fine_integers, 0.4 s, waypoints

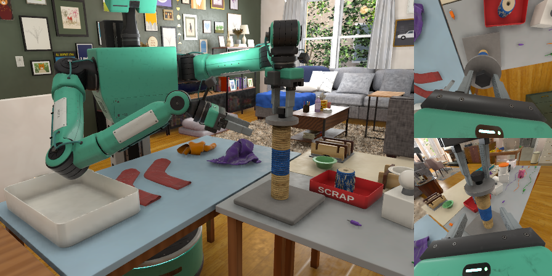R 662 132 883, 49 79 -38, 85 -53 0, 79. L 716 218 930, 0 0 -100, 100 -4 -1, 45. Base. Camera 1381 -404 1098, -84 47 -26, 50 87 -3
66207,13234,88279,-19537,-10839,-13109,7889,71625,21843,92959,-22600,-21738,18,4532,0,0,0

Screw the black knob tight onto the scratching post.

66214,13218,88275,-19531,-10836,-13123,7889,71582,21844,92921,-22102,-22252,62,532,1,-1,-3
